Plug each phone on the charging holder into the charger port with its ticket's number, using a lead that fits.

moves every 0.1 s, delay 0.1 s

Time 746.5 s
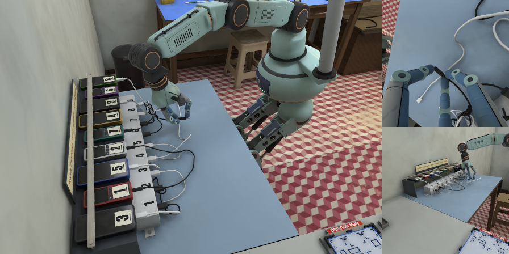C543 R482657435532595508408533478017t500466646i508503646m494503646e526588489

Ri494500497m503501499
Rt500506502i491500496m504501499
Rt500510499i489499494m506501497
Rt500512498i488498494m508500496
Rt500512498m510499495
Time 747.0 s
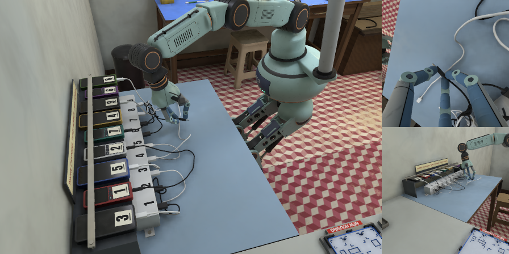C543 R482657435532595508408533478012t500475649i507504646m492504646e526588489

Rt500511497m512498494
hold
hold
Rt500501500i500498500m502498499
R501499500500501500500t500502500i499497500m503496499
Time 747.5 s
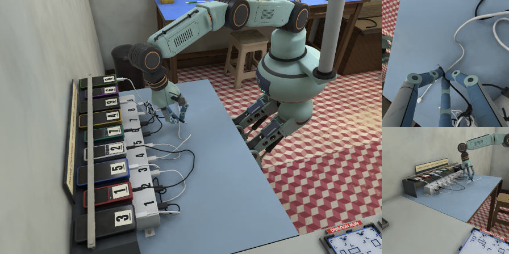C543 R482657435532595508408533478005t500485647i506505646m493505646e526588489

R505497499501503498500t500503500i498495499m505495498
R508496498501504496500t500505499i496495498m508494496
R510496498500505496500t500507497i494495496m510494494
R510495499500505496500t500508496i492496495m509496494
R510494499501505496500t500508495i492497495m509497495
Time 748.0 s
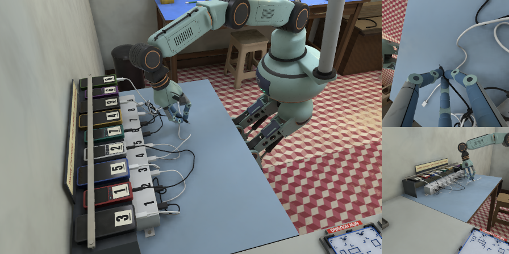C543 R486656435537593506409537484004t500486648i507502646m493503646e526587489

R510496498501505496500
R510496498501505496500
R509496499500504496500t500498501i497499498m502498498
R505498499500503498500t500495503i496498498
Rt500493504i494496497m503496497
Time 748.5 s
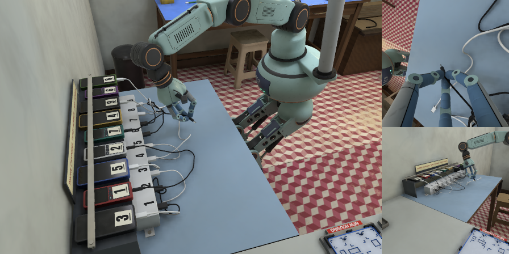C543 R490653434543590504410544492004t500488646i507505646m493505647e527584490

R501500500i492495496m505494496
Rt500499501i491494495m507494495
Rt500504498m510495494
hold
hold
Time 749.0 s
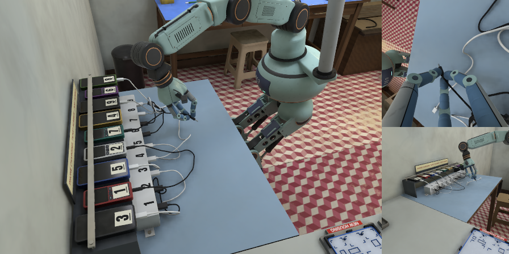C543 R491653434543590504410544493005t500483649i505502645m492502645e527583490

Rt500504498i500501500m503501500
R499499501500497501500t500507497i500502500m505502500
R495497505499492503500t500510495i500502500m507503499
R492496509499488504500t500510494i498500498m509501497
R491496511499486505500i495497497m509497495
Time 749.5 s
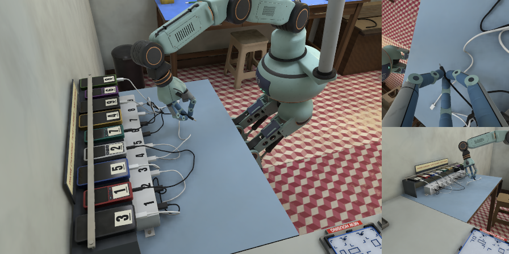C543 R489652436541591506410541486004t500489645i508506647m494506647e527583490

R491496510499485505500t500503498i492494495m508494494
R492495510499485504500t500496503i492493495m506491494
R492495509499485503500
R492496509500485502500
R492496509500485501500
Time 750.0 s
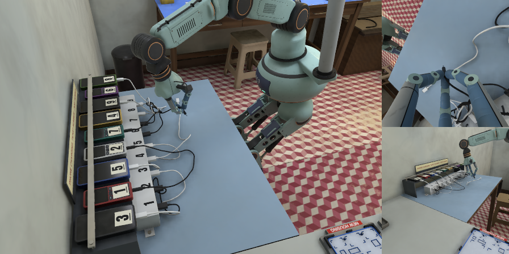C543 R484650441531594514415534460002t500488646i508503646m495502645e528580491

R493496509500485501500
R494497509500485500500
R495497509501484500500
R494497508501484500500
R494497508501485499500
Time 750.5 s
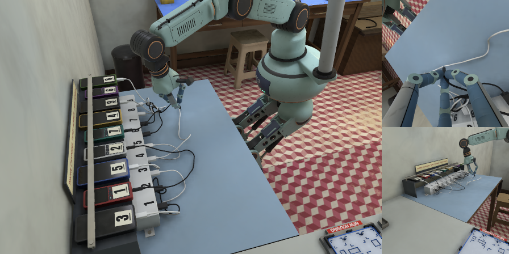C543 R480648446525594523430534438002t500488646i508502646m495502645e528580491

R494497508501485499500
R495498507501485500500
R495498507501484500500
R494498507501484499500
R493497506501484499500
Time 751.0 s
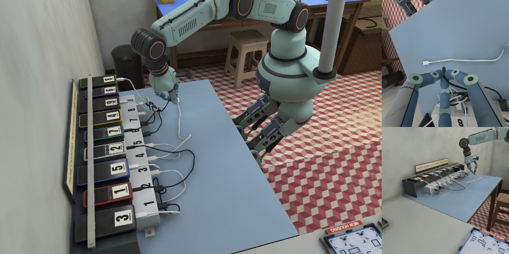C543 R477647450519593531451536421002t500488646i508502646m495502645e528580490

R493498506501485500500
R494498506501485500500
R494498506501485500500
R493498505502485499500
R493498505503485499500
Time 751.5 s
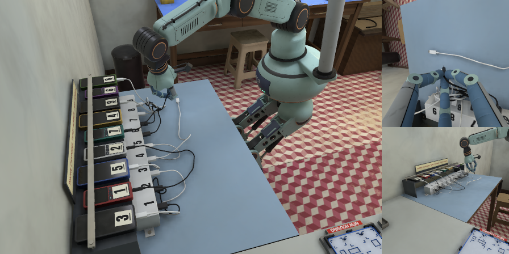C543 R473646454510592537476538411002t500488646i508502646m495502645e529578490

R494499504503485500500
R494498504504485500500
R493499504505486500500
R493500503506486500500
R494499503506486500500
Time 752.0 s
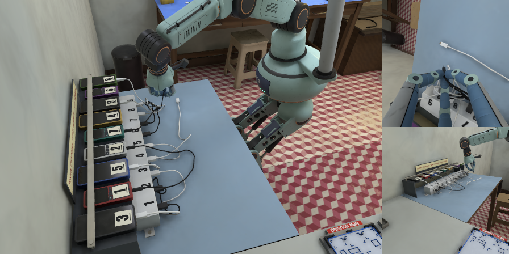C543 R469645456500589545501545411002t500488646i508502646m495502645e530578489

R494498503507486501500
R494498503508486502500
R495499503508487502500
R495499502506489501500
R497500501503494501500
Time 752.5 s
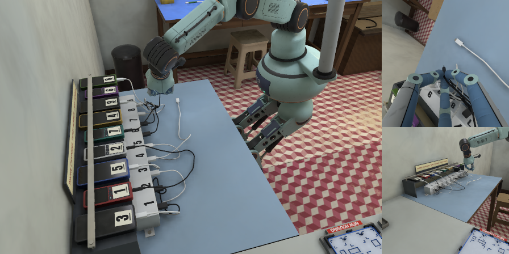C543 R465644458485582555521557420002t500488646i508502646m495502645e532578487

hold
hold
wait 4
R500500501
hold
R500500501
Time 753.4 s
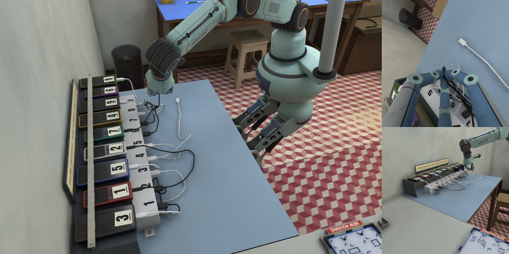C543 R465644458483581556523558422002t500488646i508502646m495502645e533577486

hold
hold
R500499500504494501500
R501498500507489502500
R501498499508487503500
R500498500508487503500
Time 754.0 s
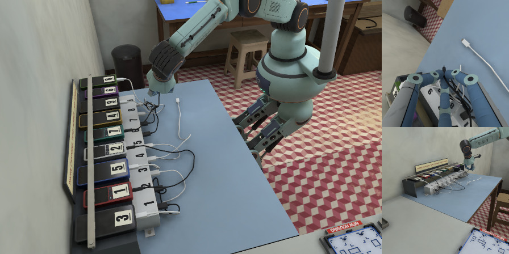C543 R465644458477578558528562427002t500488646i508502646m495502645e534576486

R500498500507487503500
R501498501507487504500
R501498501507487505500
R501498500507487505500
R500498500506487505500
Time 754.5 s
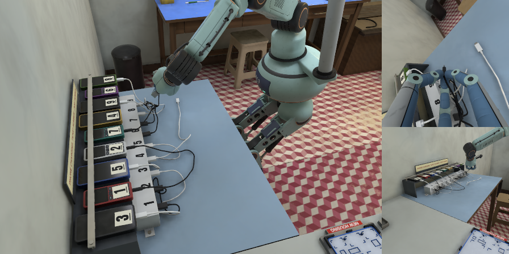C543 R464643458457567560539574445002t500487646i508502646m495502645e539569486

R500499501505487505500
R501498501505487505500
R500498501505486505500
R499499501505486505500
R499499502504487505500
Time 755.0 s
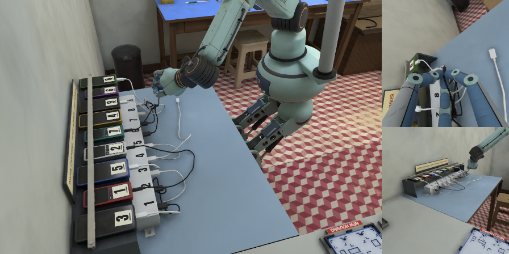C543 R464641458437556554543583464002t500487646i507502646m494501645e543562488

R499499501504487506500
R499498501504486506500
R499499502503486505500
R498499502502486505500
R498499502502486506500
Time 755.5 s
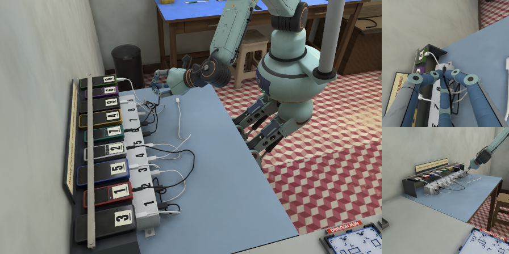C543 R462640458420545539541589481002t500487646i507502645m494501645e546556491

R498499502502486506500
R497499502502486506500
R496499502502486506500
R496499503501486506500
R496500503501486505500
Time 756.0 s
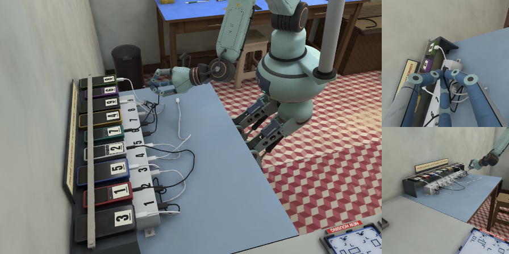C543 R461639458408534518534594494002t500487646i507502645m494501645e546551495

R495500502500486505500
R495499502500486506500
R495499502500486506500
R495500503500487506500
R496500502499492504500
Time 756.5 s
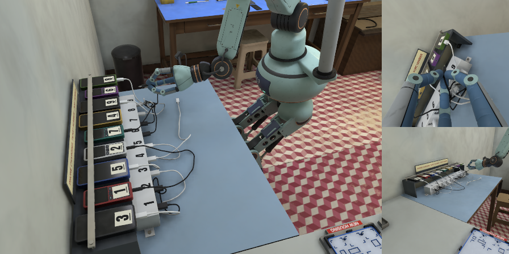C543 R458639458403524493524597502002t500487646i507502645m494501645e543550500

hold
R500499501500499500500
hold
hold
R499500500
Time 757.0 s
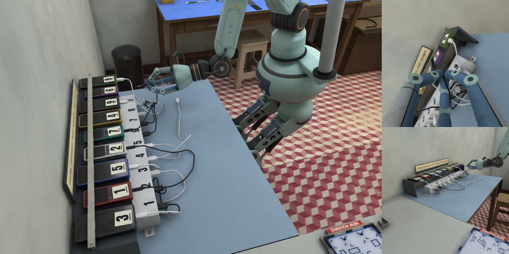C543 R457639458403521485521598503002t500487646i507502645m494501645e542550502

hold
hold
hold
hold
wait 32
R496501499500499502500
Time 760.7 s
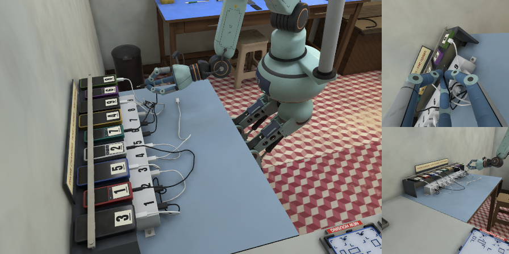C543 R457639458403521485521598503002t500487646i507502645m494501645e542550502

R491501498499497503500
R489502497499497503500
R489501497499497504500
R489502497499497504500
R489502497499497504500
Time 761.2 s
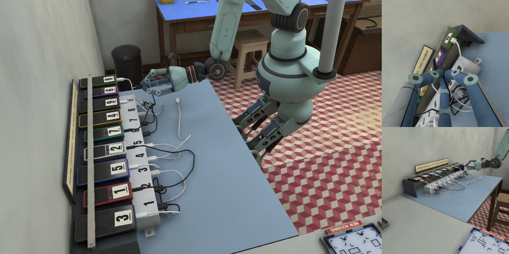C543 R453639457403516481516599503002t500487646i507502645m494501645e539553501

R489502497499497504500
R489502498500497504500
R489501498500496503500
R490501497499496503500
R494501498
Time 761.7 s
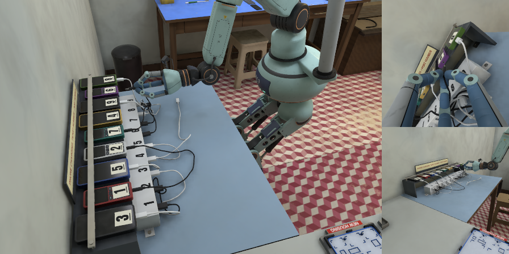C543 R447640455404509475509600503002t500487646i507502645m494501645e534558501

hold
R500500500
hold
hold
R497500500500499502500
R495501500499498503500
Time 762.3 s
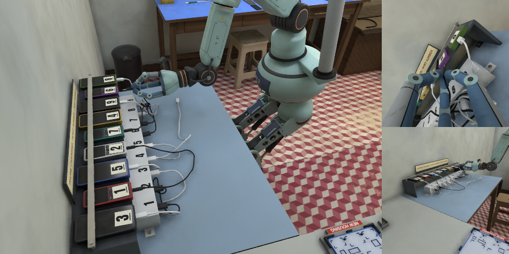C543 R446640454404507473507600502002t500487646i507502645m494501645e533559501

R494502500499497503500
R494502501499497503500
R495500501
R497500500
hold
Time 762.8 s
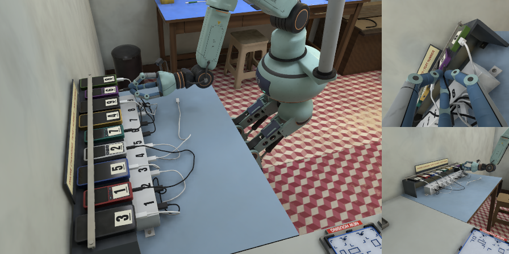C543 R443641454405502469502600501002t500487646i507502645m494501645e530562502

hold
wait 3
R499500499
R498500499
R497500499
R497500500
